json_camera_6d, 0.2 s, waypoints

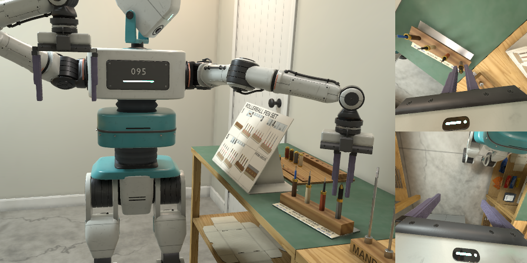R -351 -95 1042, -3 98 21, 98 -1 20, 128. L 393 164 1062, -3 98 21, 92 10 -37, 21. Base. Camera 486, 3 -98 -21
{"right": {"position": [-0.351, -0.095, 1.042], "rotation": [-0.198, -0.210, 0.957, 0.980, -0.011, 0.200], "gripper": 0.128}, "left": {"position": [0.393, 0.164, 1.062], "rotation": [0.379, -0.179, 0.908, 0.925, 0.105, -0.366], "gripper": 0.021}, "base": [0.000, 0.000, 0.000]}

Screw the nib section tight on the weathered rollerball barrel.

{"right": {"position": [-0.351, -0.095, 1.042], "rotation": [-0.197, -0.210, 0.957, 0.980, -0.011, 0.200], "gripper": 0.128}, "left": {"position": [0.393, 0.164, 1.062], "rotation": [-0.077, -0.209, 0.975, 0.997, 0.012, 0.081], "gripper": 0.021}, "base": [0.000, 0.000, 0.000]}
